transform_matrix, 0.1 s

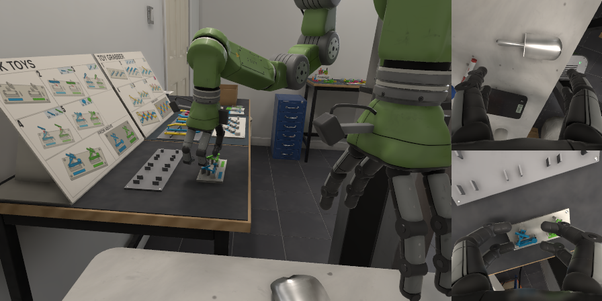R 431 16 842, 2 -12 -99, -50 -86 9, 42, tips 18 -29 131, 18 29 131, -18 29 131, -18 -29 131. L 291 443 917, 0 0 -100, 0 -100 0, 126, tips 18 74 147, 18 -74 147, -18 -74 147, -18 74 147. Base. Camera 514 687 1108, -19 -92 -34, -98 19 4
right matrix: 0.869 -0.495 0.017 0.431 -0.490 -0.864 -0.116 0.016 0.072 0.092 -0.993 0.842; gripper: 0.042; thumb: 0.018 -0.029 0.131; index: 0.018 0.029 0.131; middle: -0.018 0.029 0.131; ring: -0.018 -0.029 0.131
left matrix: 1.000 0.000 -0.002 0.291 0.000 -1.000 -0.002 0.443 -0.002 0.002 -1.000 0.917; gripper: 0.126; thumb: 0.018 0.074 0.147; index: 0.018 -0.074 0.147; middle: -0.018 -0.074 0.147; ring: -0.018 0.074 0.147
base: 0.000 0.000 0.000

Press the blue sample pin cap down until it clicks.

right matrix: 0.600 -0.800 0.000 0.432 -0.795 -0.597 -0.108 0.016 0.086 0.064 -0.994 0.843; gripper: 0.043; index: 0.018 0.029 0.130; ring: -0.018 -0.028 0.130
left matrix: 1.000 0.000 -0.001 0.290 0.000 -1.000 -0.001 0.443 -0.001 0.001 -1.000 0.917
